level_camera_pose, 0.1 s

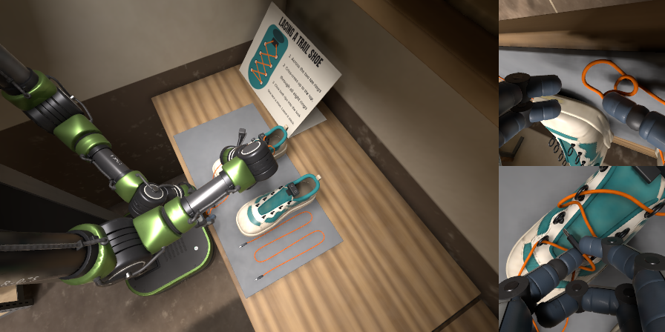R -25 691 336, 10 91 41, 98 -3 -17, 0, tips 0 -7 144, 12 6 145, -12 -21 97. L -118 766 175, 64 73 -24, -1 32 95, 32, tips 0 25 129, 12 -24 131, -12 -24 131. Base. Camera 800, 0 91 41, 100 0 0
R494673334510591541598497483000t500500500i500500500m500500500 L471692294564573476499532595032t500500500i500500500m500500500 B500500500

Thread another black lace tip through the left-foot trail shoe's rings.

Rt500505497i500491496m500499500 L468688295564573476499532595032m500499500
